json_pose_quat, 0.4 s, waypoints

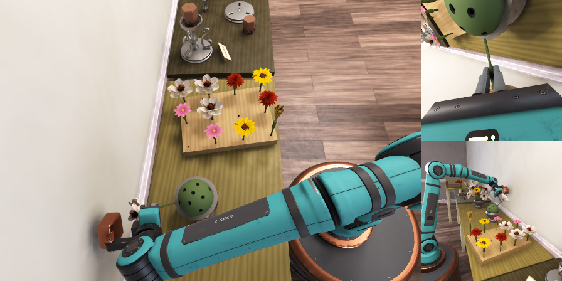R 735 203 177, 32 -57 -76, -15 76 -63, 10. Base. Camera 484 285 888, 18 -42 -89, -97 -22 -9
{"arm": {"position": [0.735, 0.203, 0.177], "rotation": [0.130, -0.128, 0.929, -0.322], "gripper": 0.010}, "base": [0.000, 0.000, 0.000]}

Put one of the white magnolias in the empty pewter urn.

{"arm": {"position": [0.720, 0.192, 0.167], "rotation": [0.130, -0.128, 0.929, -0.323], "gripper": 0.000}}
